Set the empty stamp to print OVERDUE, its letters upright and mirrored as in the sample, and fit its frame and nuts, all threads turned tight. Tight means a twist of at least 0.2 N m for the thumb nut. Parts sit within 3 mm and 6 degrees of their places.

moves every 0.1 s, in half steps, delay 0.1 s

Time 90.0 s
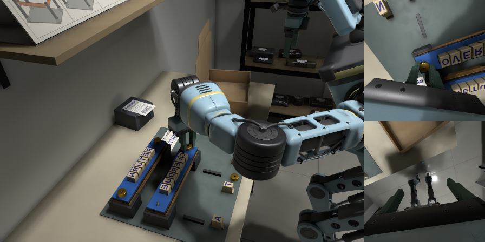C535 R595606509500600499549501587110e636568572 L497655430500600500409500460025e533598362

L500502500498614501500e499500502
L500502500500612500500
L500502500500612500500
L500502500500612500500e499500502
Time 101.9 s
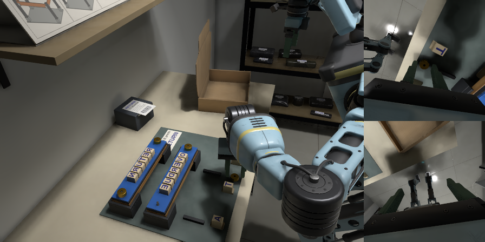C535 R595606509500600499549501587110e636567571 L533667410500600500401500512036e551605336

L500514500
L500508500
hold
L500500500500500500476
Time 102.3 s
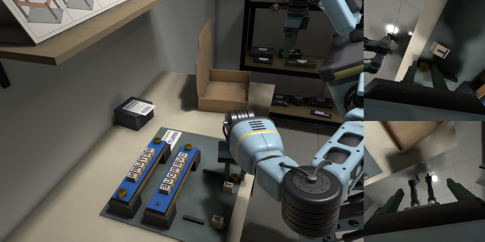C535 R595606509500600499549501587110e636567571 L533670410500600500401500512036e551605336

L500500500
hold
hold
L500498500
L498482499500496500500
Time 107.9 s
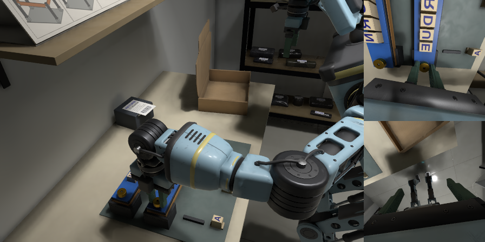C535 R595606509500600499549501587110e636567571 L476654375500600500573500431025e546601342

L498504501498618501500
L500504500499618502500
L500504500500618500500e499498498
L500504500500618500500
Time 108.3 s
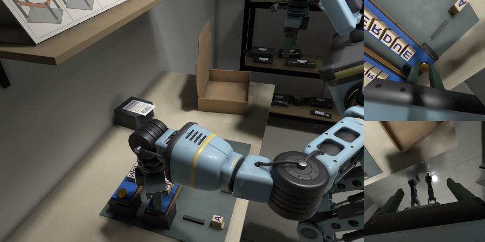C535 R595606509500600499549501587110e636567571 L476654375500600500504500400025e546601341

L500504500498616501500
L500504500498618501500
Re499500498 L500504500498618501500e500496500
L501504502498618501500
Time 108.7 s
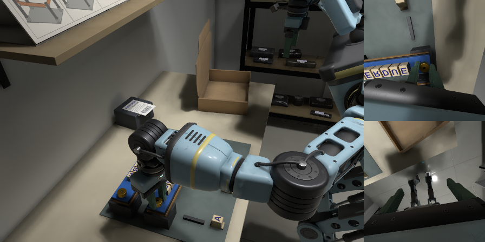C535 R595606509500600499549501587110e636567571 L476654375500600500418500443025e546601342

L501504502498616501500
L501504502500616500500
L501504502500618500500
L501504502498618501500e500496500
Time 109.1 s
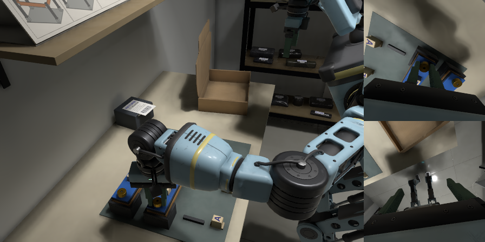C535 R595606509500600499549501587110e636567571 L476654375500600500404500528024e545602342

L501504502498616501500
L501504502500616500500
L502504501500616500500
L502504501500618500500
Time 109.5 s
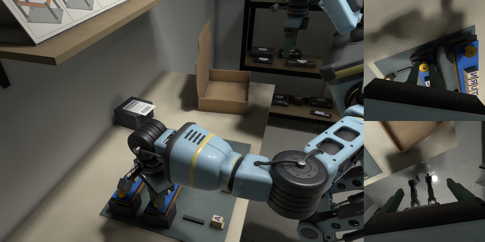C535 R595606509500600499549501587110e636567572 L476654375500600500460500592024e545601342

L502504499500618500500e499498498
L500504500498610501500
L500504500498568501500
L500504500500524500500
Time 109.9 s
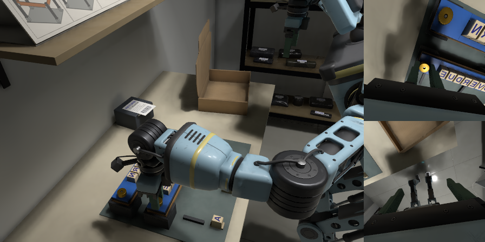C535 R595606509500600499549501587110e637567572 L476654375500600500532500595024e545601342

hold
hold
L502504499500500500510
L502504499500500500509
hold
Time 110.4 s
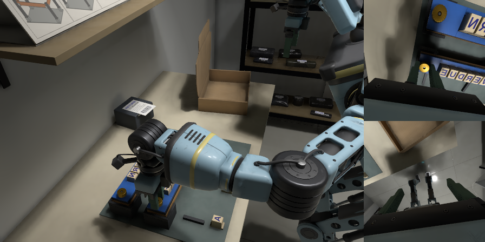C535 R595606509500600499549501587110e637567572 L476655375500600500534500594033e545601342

hold
L500500500500492500500
L498498501500450500500
L498496501500406500500
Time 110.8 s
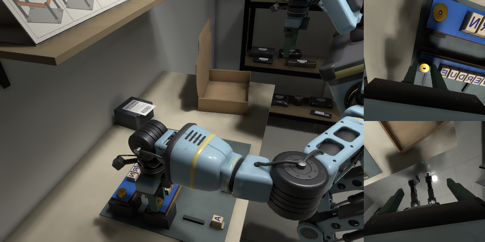C535 R595606509500600499549501587110e636567572 L476655375500600500532500595033e545601342

L500496500500388500500e499494498
L500498500500384500500
L500500500502382499500
L500502500502384499500
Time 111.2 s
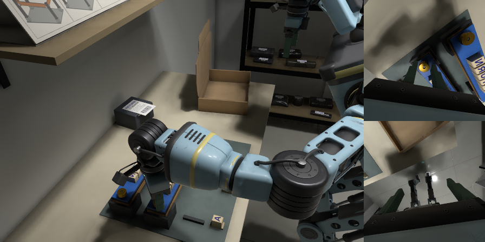C535 R595606509500600499549501587110e636567572 L476654375500600500445500584033e545601342

Re502500499 L499500498500384500500e500496500
L500500500499384498500
L501498502502384499500
L500500500500384500500
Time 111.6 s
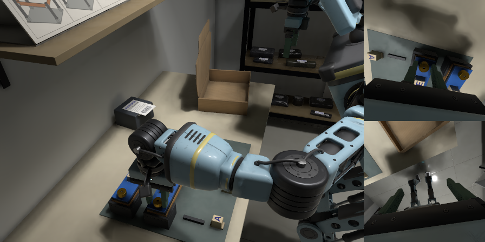C535 R595606509500600499549501587110e637567571 L476654375500600500401500511033e545601342

L501502498500382500500e499498498
L500500500502382499500
L500498500502384499500
L500502500499386498500
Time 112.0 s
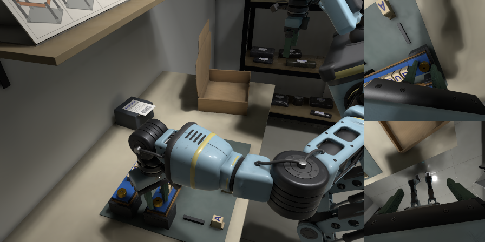C535 R595606509500600499549501587110e637567571 L476654375500600500429500429033e546601342

Re499500498 L500500500500386500500e499494502
L500500500502384499500
L500498500502382499500
L500502500500384500500
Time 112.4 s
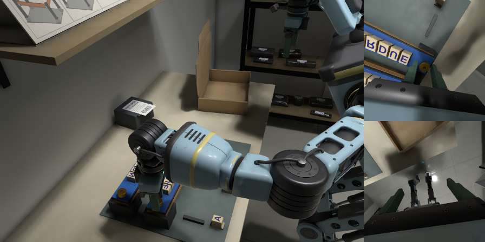C535 R595606509500600499549501587110e637567571 L476654375500600500509500400033e545601342

L500500500500384500500
L500500500502384499500e499496498
Re496506501 L500500500502384499500
L500500500500384500500
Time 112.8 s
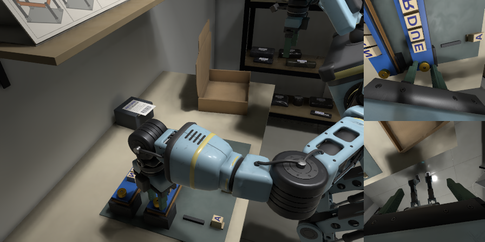C535 R595606509499600499549501587110e637567571 L476654375500600500583500444033e545601342

L500500500500384500500
Re501500502 L500500500502384499500e500494500
L500500500502382499500
L500498500500392500479
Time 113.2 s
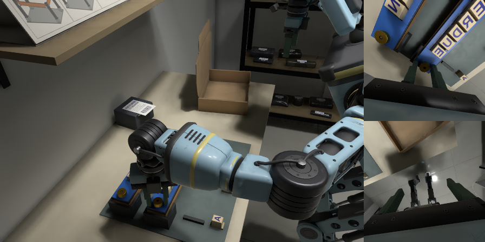C535 R595606509500600499549501587110e636567572 L476654375500600500598500519033e545601342

L502502499499434498500
L500500500500478500500
hold
hold
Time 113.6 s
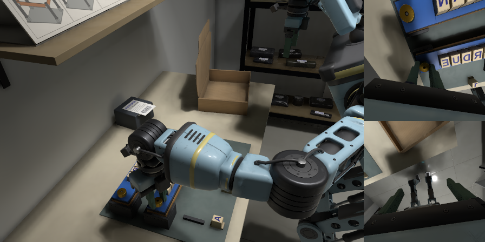C535 R595606509500600499549501587110e636567572 L476654375500600500576500565025e545601342

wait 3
L498500501
hold
hold
L498500501500548500500
L498500501500598500500
L498500501501614502500e499496498
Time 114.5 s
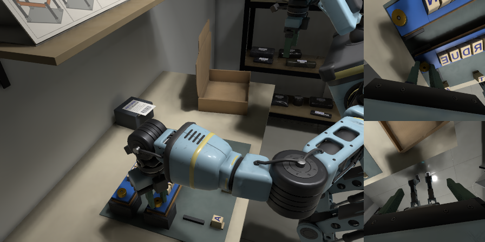C535 R595606509500600499549501587110e636567572 L476654375500600500590500544025e545601342

L500500500501616502500
L500500500498618501500
L501500502498618501500
L499500502501616502500
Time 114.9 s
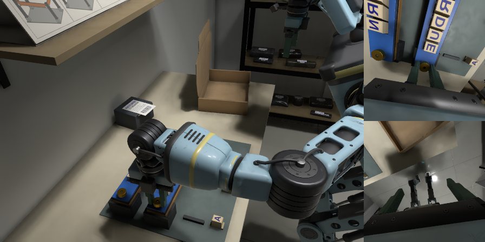C535 R595606509500600499549501587110e636567572 L476654375500600500591500458025e545601342

L500500500500616500500e499496498
L500500500500616500500
L500500500500616500500
L500500500500618500500
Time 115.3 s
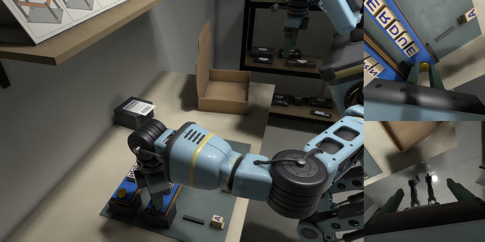C535 R595606509500600499549501587110e636567572 L476654375500600500514500401025e545601342

L500500500500618500500e499498498
L500500500501616502500
L500500500501616502500
L500500500498616501500
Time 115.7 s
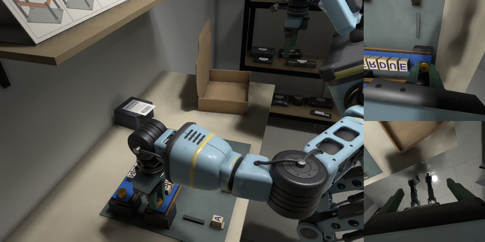C535 R595606509500600499549501587110e636567572 L476654375500600500441500420025e545601342

L500500500498616501500e498496501
L500500500499616502500
L500500500501616502500
L500500500500616500500
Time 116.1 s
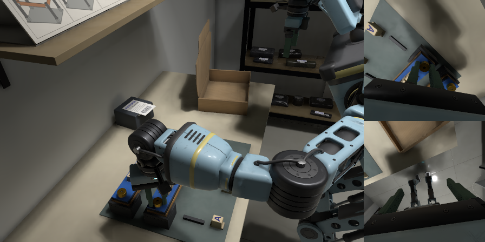C535 R595606509500600499549501587110e636567572 L476654375500600500400500505025e545601342

L498500501498618501500e498496501
L498500501499616502500
L498500501501618502500
L500500500500618500500
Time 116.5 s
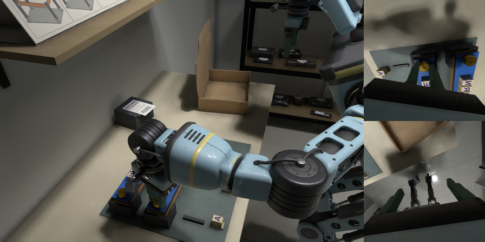C535 R595606509500600499549501587110e636567572 L476654375500600500442500581025e545601342

L498500501501616502500
L498500501501616502500e499496498
L498500501501606502500
L498500501500566500500
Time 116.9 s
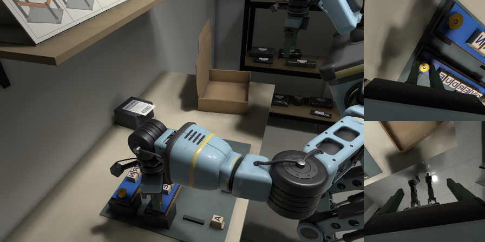C535 R595606509499600499549501587110e636567572 L476654375500600500523500597025e545601342

L498500501500524500500
hold
hold
L498500501501498502510
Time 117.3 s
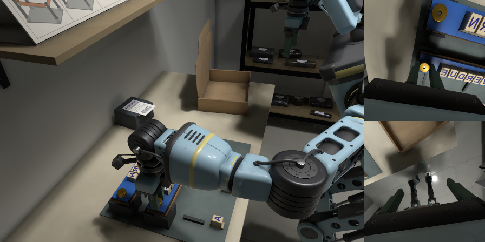C535 R595606509500600499549501587110e636567572 L476654375500600500534500594025e545601342

L498500501501498502509
L498500501500500500500
hold
L502500499500492500500
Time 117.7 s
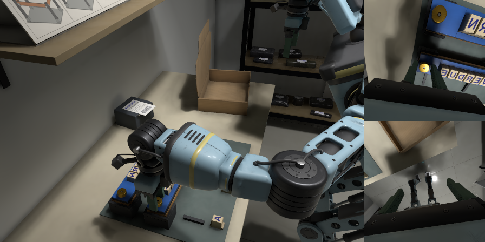C535 R595606509500600499549501587110e636567572 L475654375500600500534500594034e545601342

L502500499500450500500
L500500500500406500500
Re502500499 L500500500500388500500e500494500
L500500500502384499500
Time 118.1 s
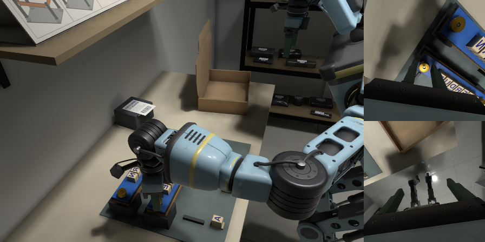C535 R595606509500600499549501587110e636567572 L476654375500600500486500599034e545602342

L500498500502384499500
L500500500500384500500
L500502500499384498500
Re500500500 L500500500502384499500e500496500
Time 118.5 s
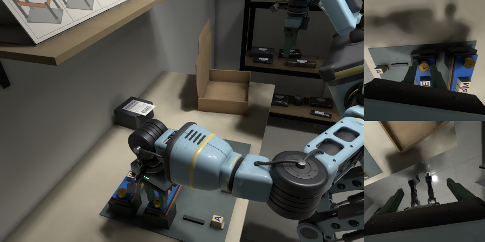C535 R595606509500600499549501587110e636567571 L476654375500600500410500543034e545601342

L500500500500384500500
L500498500500382500500
L500500500502384499500
L500502500502384499500e499498498
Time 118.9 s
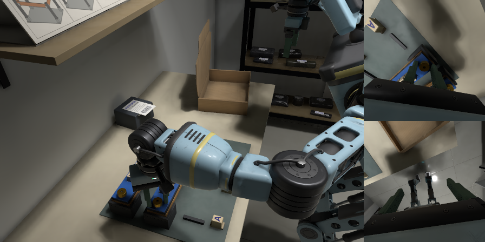C535 R595606509500600499549501587110e636567571 L476654375500600500406500467034e545601342

L500500500500384500500
L500498500500384500500
L502500499501382498500
Re499500498 L500500500502384499500e500496500
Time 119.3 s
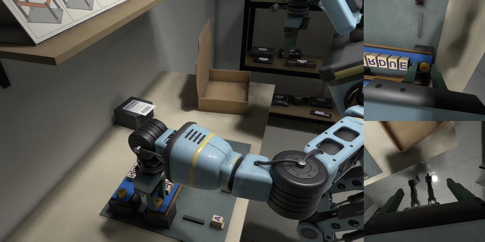C535 R595606509500600499549501587110e636567571 L476654375500600500466500406034e545601342

L498500501500384500500
L500500500500384500500
L502502499502384499500
L500500500502384499500e501498498
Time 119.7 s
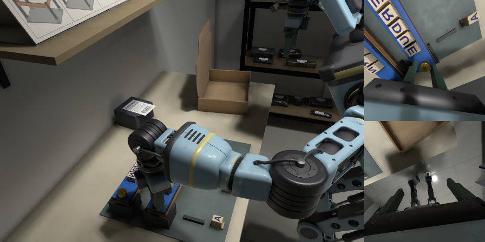C535 R595606509500600499549501587110e637567571 L476654375500600500551500414034e545601342

L500500500500384500500
L500500500500384500500
Re499500498 L500500500502384499500e500496500
L500500500502384499500
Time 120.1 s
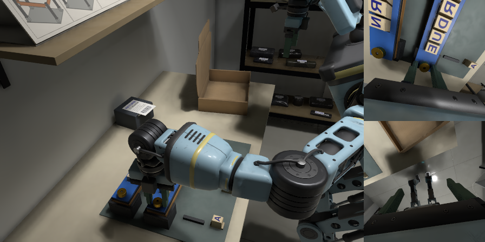C535 R595606509500600499549501587110e637567571 L476655375500600500600500497034e545601342

L500498500500384500500
L500500500500392500479
L500502500500434500500
hold
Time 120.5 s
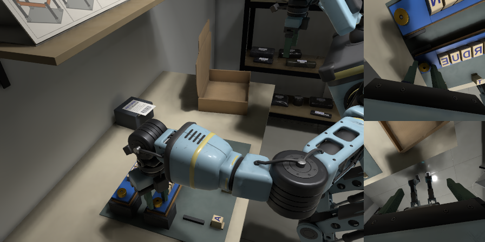C535 R595606509500600499549501587110e637567571 L476654375500600500577500564025e545601342

L500500500500496500500
hold
hold
L500500500500550500500
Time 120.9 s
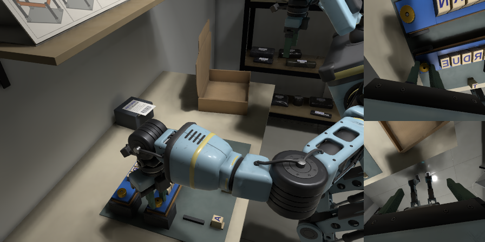C535 R595606509500600499549501587110e637567571 L476654375500600500576500565025e545601342

L500500500500600500500e499496498
L500500500500616500500
L500500500500616500500
L500500500498616501500
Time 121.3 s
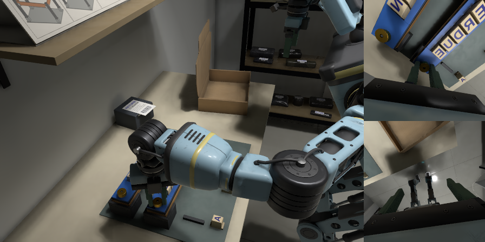C535 R595606509500600499549501587110e637567571 L476654375500600500599500490025e545601342

L500500500498616501500e498496501
Re496506501 L500500500500618500500
L498500501500616500500
L498500501500616500500
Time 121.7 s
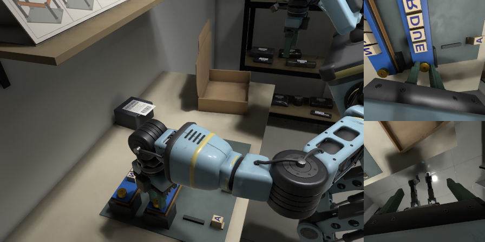C535 R595606509500600499549501587110e636567572 L476655375500600500564500423025e545601342

L498500501500616500500e499496498
L498500501501616502500
L498500501501616502500
L498500501499618502500
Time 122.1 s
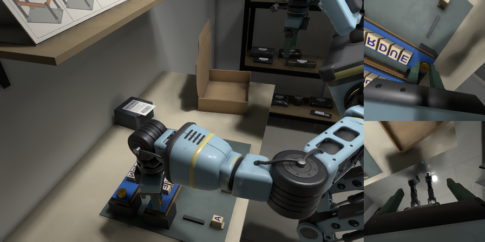C535 R595606509500600499549501587110e636568572 L476655375500600500482500402025e545601342

Re500500500 L498500501499616502500e500496500
L498500501500616500500
L498500501500616500500
L498500501501616502500
